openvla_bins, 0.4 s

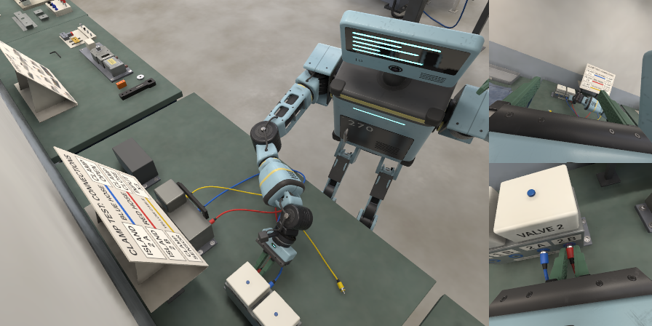R 45 325 990, -49 82 29, -65 -57 50, 13. L 591 -130 737, -80 52 -30, -60 -69 40, 110. Base. Camera 1025, -4 -65 -76

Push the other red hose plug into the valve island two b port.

132 127 131 130 130 127 0 128 128 128 128 128 128 255 128 128 128
